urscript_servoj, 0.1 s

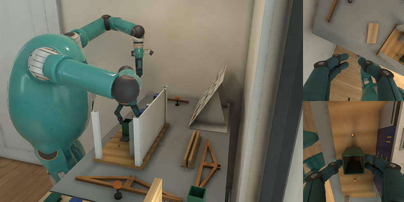R joints 74 49 -75 128 -104 87 -62, 304 -101 65, 0 0 -100, 91 -41 0, 52, tips 0 -35 145, 12 35 147, -12 34 147. L joints 99 79 -84 119 -76 81 -32, 386 247 208, 1 0 -100, -2 -100 0, 22, tips 0 20 146, 12 -19 146, -12 -19 146. Torso joints 488. Base. Camera 293 -1201 584, 10 93 -35, 99 -11 -1
servoj([1.2923, 0.8498, -1.3048, 2.2322, -1.8169, 1.5190, -1.0774]) # right
rq_move(149) # right
set_thumb([0.000, -0.035, 0.145]) # right
set_index([0.012, 0.035, 0.147]) # right
set_middle([-0.012, 0.034, 0.147]) # right
servoj([1.7273, 1.3867, -1.4740, 2.0783, -1.3314, 1.4200, -0.5587]) # left
rq_move(211) # left
set_thumb([0.000, 0.020, 0.146]) # left
set_index([0.012, -0.019, 0.146]) # left
set_middle([-0.012, -0.019, 0.146]) # left
set_torso([0.488])
set_base([0.000, 0.000, 0.0000])

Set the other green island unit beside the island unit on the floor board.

rq_move(129) # right
set_thumb([0.000, -0.041, 0.145]) # right
set_index([0.012, 0.040, 0.147]) # right
set_middle([-0.012, 0.040, 0.147]) # right
set_base([0.000, 0.000, -0.0004])
